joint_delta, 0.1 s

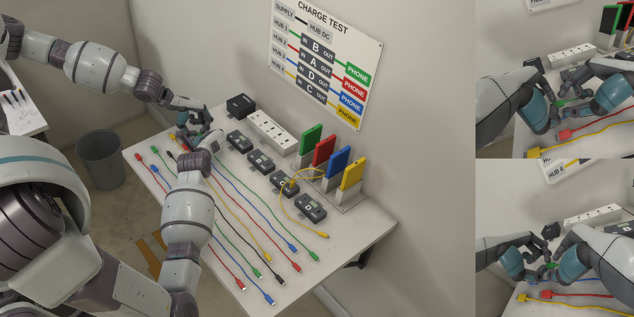R joints 31 10 -50 95 5 -36 84, 624 242 839, 11 82 -56, 99 -12 1, 14, tips 22 34 154, 23 82 155, 8 54 93. L joints 59 65 -78 106 41 -31 65, 631 276 826, -1 -35 -94, -100 2 0, 2, tips 24 -42 133, 28 -72 136, 9 -56 78. Torso joints 543. Base. Camera 73 -696 1882, 41 55 -73, 80 -60 0

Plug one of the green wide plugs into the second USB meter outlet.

R497492501493492503500501t500500500i500500500m500500500 L499501500501500501500498t501492497i500508496m500500500 B500500500
